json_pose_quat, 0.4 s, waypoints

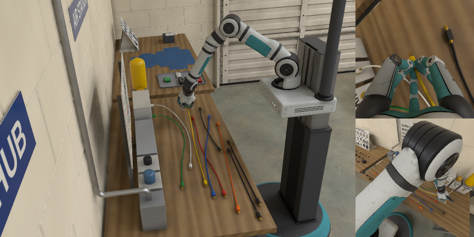R 555 -353 67, 8 -53 -85, -10 84 -53, 6, tips 0 -10 140, 10 -4 143, 9 7 142, -9 7 142, -11 -5 143. Base. Camera 804 1659 1118, -9 -87 -49, -99 13 -5
{"arm": {"position": [0.555, -0.353, 0.067], "rotation": [0.022, -0.060, 0.959, -0.275], "gripper": 0.006, "thumb": [0.000, -0.010, 0.140], "index": [0.010, -0.004, 0.143], "middle": [0.009, 0.007, 0.142], "ring": [-0.009, 0.007, 0.142], "little": [-0.011, -0.005, 0.143]}, "base": [0.000, 0.000, 0.000]}

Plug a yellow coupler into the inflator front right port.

{"arm": {"position": [0.574, -0.320, 0.093], "rotation": [0.101, -0.228, 0.947, -0.203], "gripper": 0.015, "thumb": [0.000, 0.006, 0.128], "index": [-0.020, 0.007, 0.116], "middle": [-0.012, -0.016, 0.115], "ring": [0.012, -0.016, 0.115], "little": [0.018, 0.006, 0.116]}}
